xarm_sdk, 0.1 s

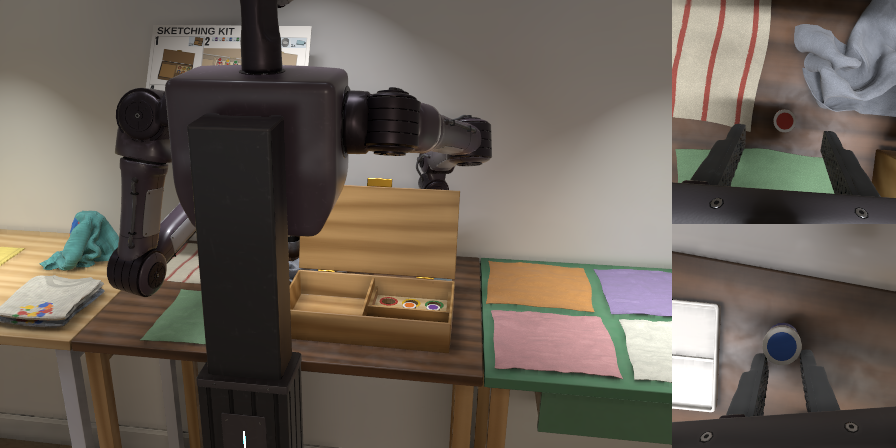R 623 -277 34, 17 4 -98, 26 -97 0, 26. L 420 175 138, 31 0 -95, 0 -100 0, 64. Base. Camera -1165 -346 814, 92 16 -36, 17 -99 -1
right.set_servo_cartesian([623.2, -277.4, 34.0, 180.0, -10.1, 14.9])
right.set_gripper_position(200)
left.set_servo_cartesian([420.5, 175.5, 137.6, 180.0, -18.0, 0.1])
left.set_gripper_position(495)
base.move(0.0, 0.0, 0.0)

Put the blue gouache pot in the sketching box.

right.set_servo_cartesian([623.3, -277.4, 34.9, 180.0, -10.1, 14.9])
right.set_gripper_position(339)
left.set_servo_cartesian([420.6, 175.6, 137.5, 180.0, -18.0, 0.1])
